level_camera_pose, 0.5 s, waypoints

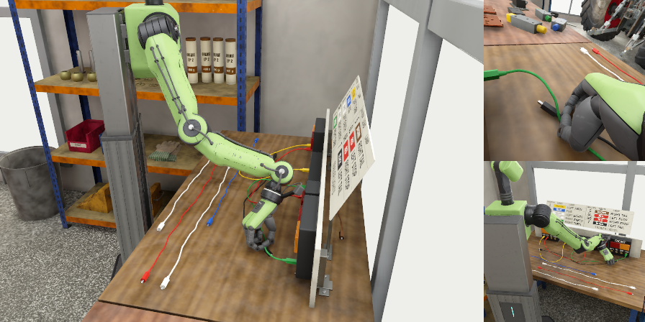R 59 701 873, 16 95 -28, -88 0 -47, 0, tips 18 41 104, 19 51 108, 6 43 71, -10 40 63. Base. Camera 697, 0 44 90, 100 0 0
R515675468516595472412500453000t500500500i500500500m500500500r500500500 B500500500

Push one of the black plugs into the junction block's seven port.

R515676468t502511494i503488492m500500494r500501494
